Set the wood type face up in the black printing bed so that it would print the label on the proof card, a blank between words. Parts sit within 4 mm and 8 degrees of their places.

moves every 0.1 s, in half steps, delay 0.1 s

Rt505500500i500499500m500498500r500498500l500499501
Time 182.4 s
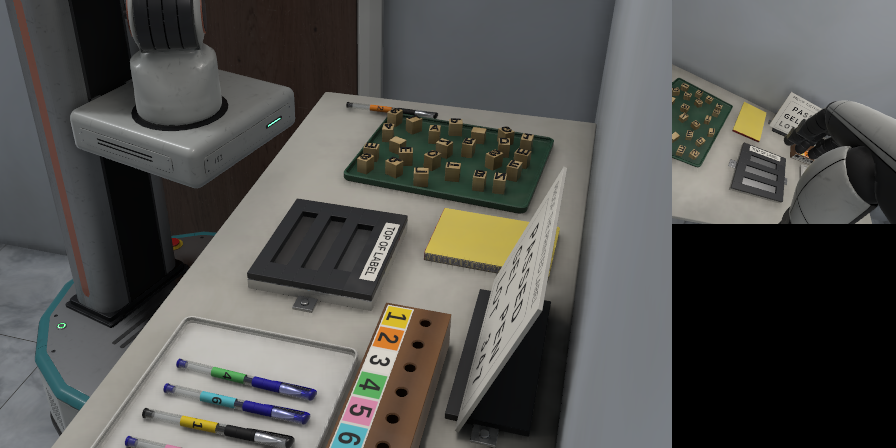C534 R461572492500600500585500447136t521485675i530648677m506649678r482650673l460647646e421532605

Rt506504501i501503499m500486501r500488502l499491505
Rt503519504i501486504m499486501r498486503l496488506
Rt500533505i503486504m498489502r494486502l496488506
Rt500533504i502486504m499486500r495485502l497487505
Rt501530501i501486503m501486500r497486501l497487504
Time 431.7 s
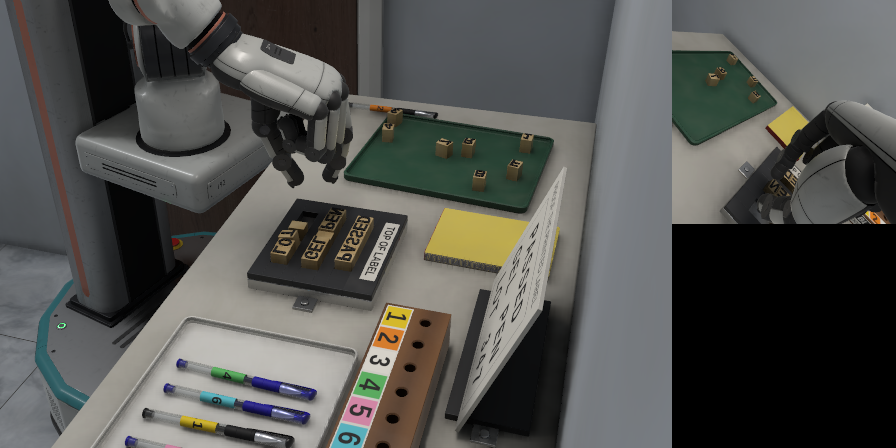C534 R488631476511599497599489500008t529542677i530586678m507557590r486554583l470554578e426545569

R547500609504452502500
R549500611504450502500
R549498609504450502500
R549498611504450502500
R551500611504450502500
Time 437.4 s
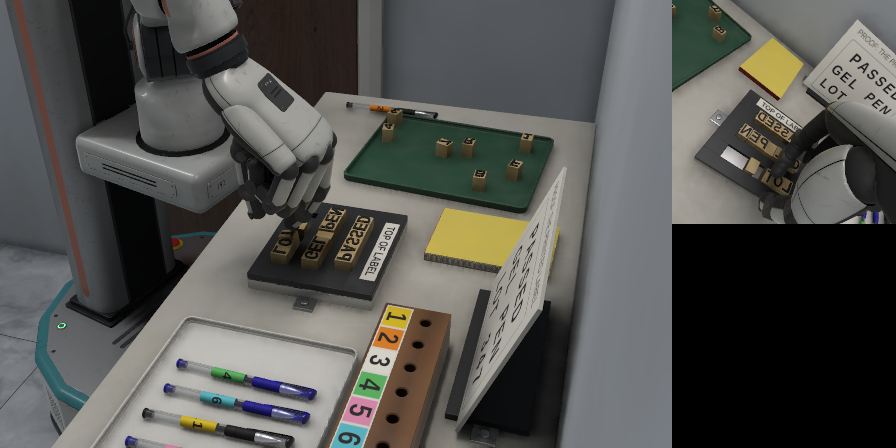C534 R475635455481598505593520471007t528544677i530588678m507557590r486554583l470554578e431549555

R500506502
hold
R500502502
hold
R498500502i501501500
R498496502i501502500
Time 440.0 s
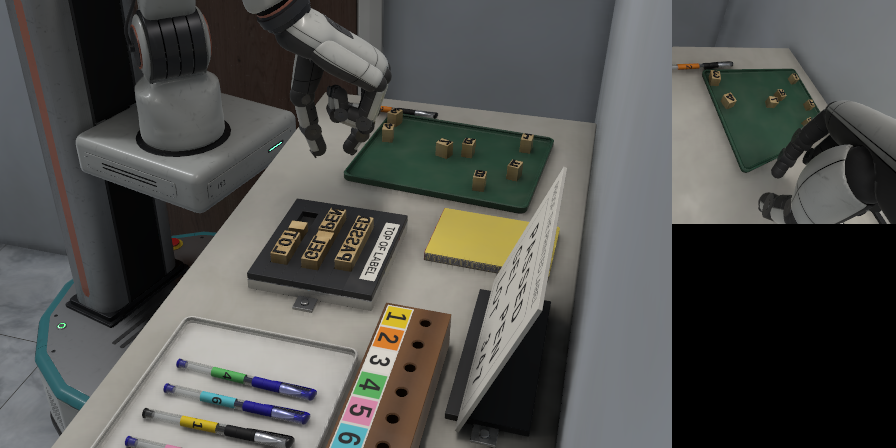C534 R495633496493600496596508527007t528544677i530588678m507557590r486554583l470554578e428544576

R548508601509450489500
R548506599509452491500
R546506599509454491500
R543506594509460493500
R540506588509466495500
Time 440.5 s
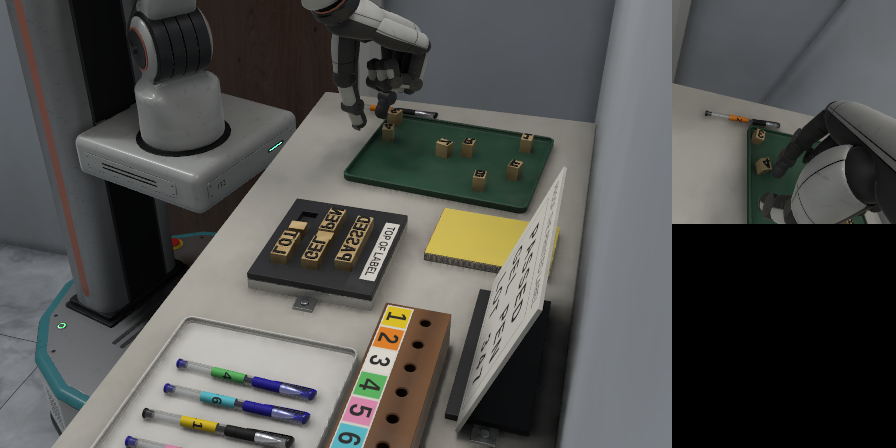C534 R508635524503600500574498567007t528544677i530588678m507557590r486554583l470554578e428543579

R537506574509472495500
R531504563507478495500
R524502548506484497500
R516502536506490497500
R508502519
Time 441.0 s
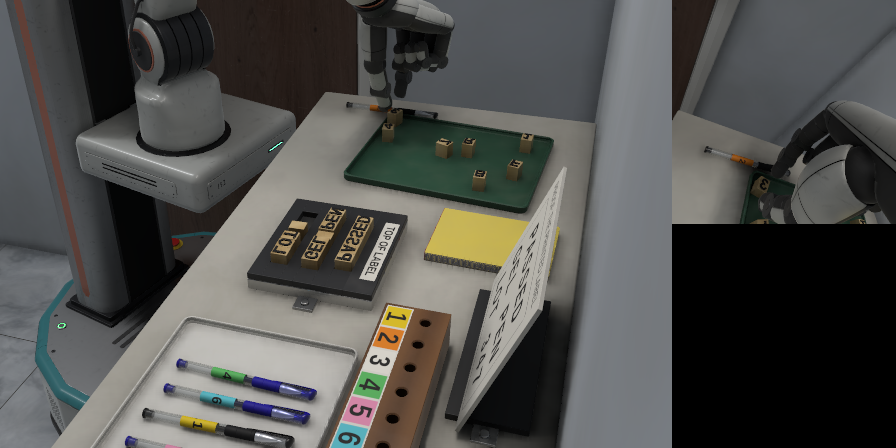C534 R517636542505600505558493581007t528544677i530588678m507557590r486554583l470554578e430544579

hold
R500498500502500500500
hold
R498502500
R498512500
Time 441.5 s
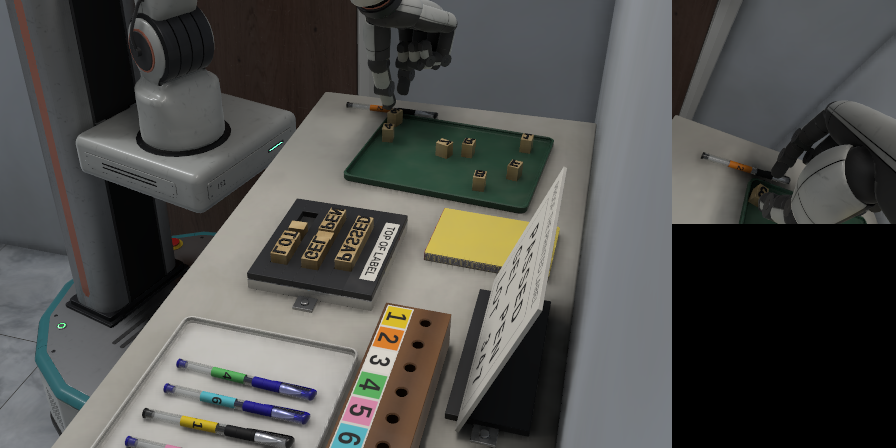C534 R518637543505600507557491582007t528544677i530588678m507557590r486554583l470554578e431544579

R498522500500498500500
R498524500
R498522500
R500516500
R500510500
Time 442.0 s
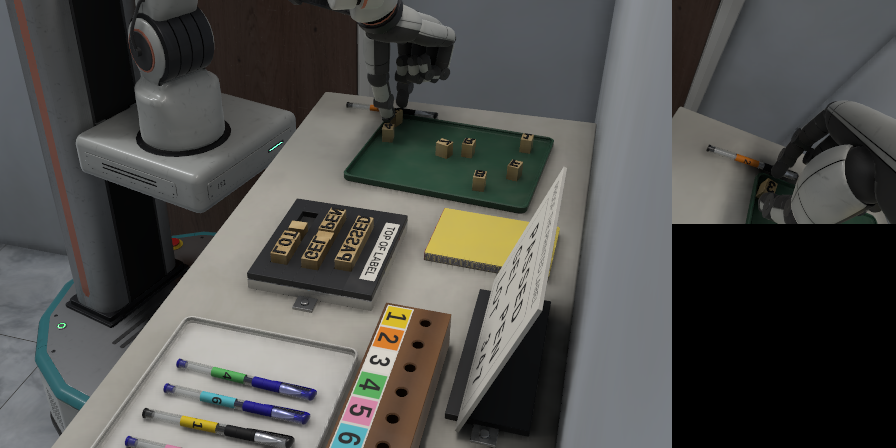C534 R518642543505600507556492582007t528544677i530588678m507557590r486554583l470554578e432544578

R498506500
R498502500
hold
hold
Rt500503500i500496500
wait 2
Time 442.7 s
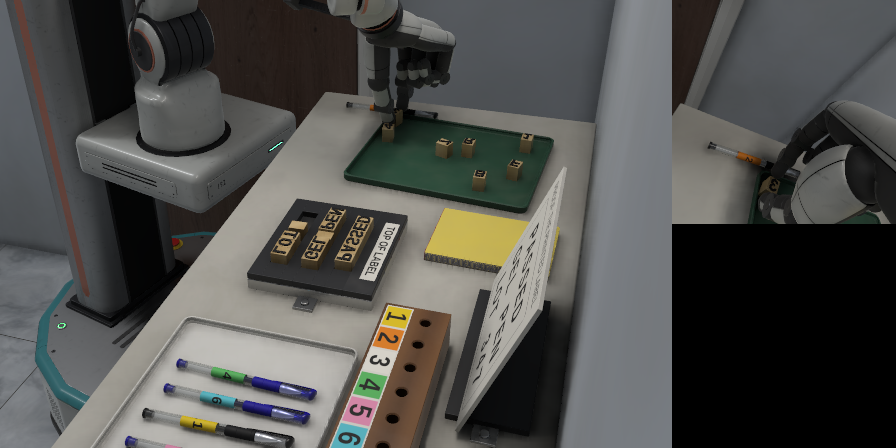C534 R518644543505600507556492582006t528545677i530587678m507557590r486554583l470554578e433544577

Rt500502500i500498500
Rt500504499i501497499
Rt500505499i501496499
Rt500506498
Rt501506498i499495498
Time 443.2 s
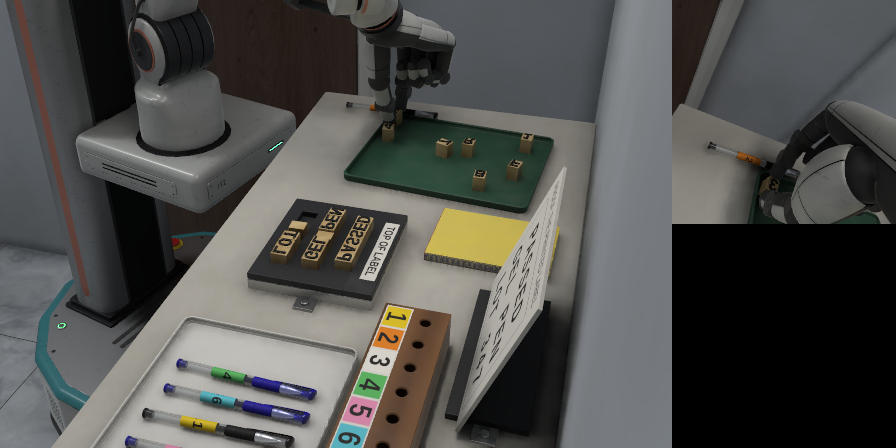C534 R518644543505600507556492582003t528547677i531585678m507557590r486554583l470554578e433544577

Rt502506498
hold
hold
R498482500
R498464498500502500500
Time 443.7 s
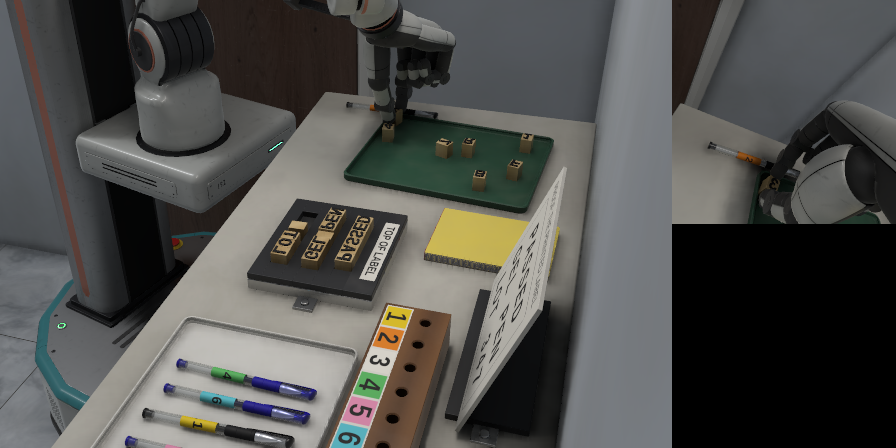C534 R518643543505600507556492582002t529548677i530585678m507557590r486554583l470554578e433544577

R492446485500508500500
R482440466500518500500
R468450433500530500500
R457468408502540502500
R452482395502548502500
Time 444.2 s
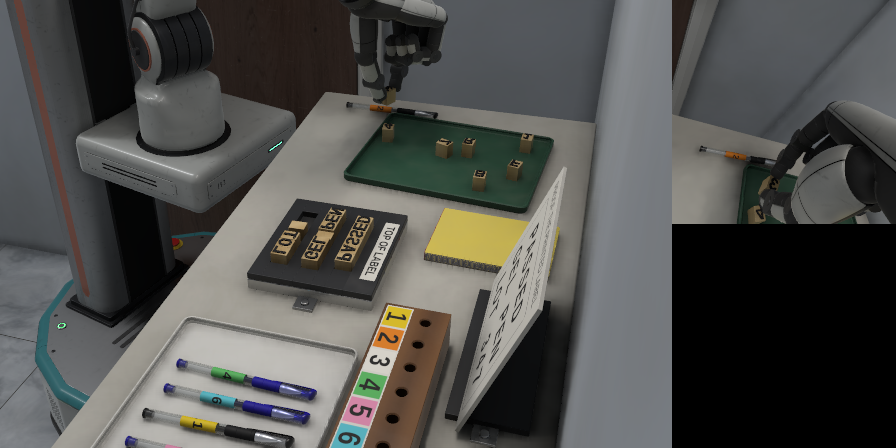C534 R513630533506600506570491571002t529548677i530585678m507557590r486554583l470554578e428543581

R449494393500554502500
R449498391500556502500
R447500391500558502500
R449502391498558500500
R449500393496558500500
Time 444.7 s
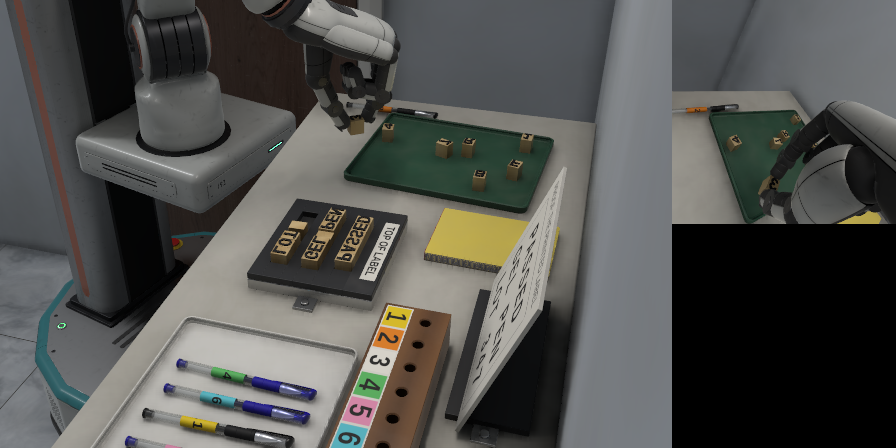C534 R499628503508599506596490527002t529548677i530585678m507557590r486554583l470554578e427543579

R449502391498556502500
R452504395498552502500
R454510401498546500500
R460514412496538500500
R468526433496528500500
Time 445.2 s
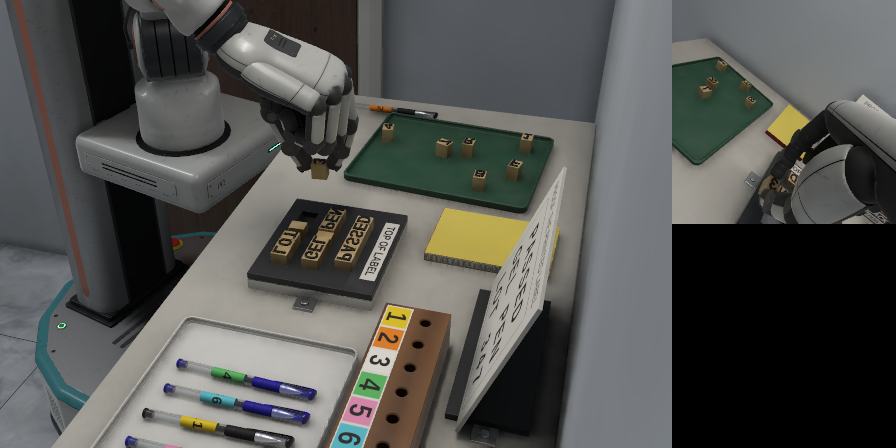C534 R486630475510599503597491479002t529548677i530585678m507557590r486554583l470554578e426544573

R481534456496520500500
R490536479
R498530496
R500518502
hold
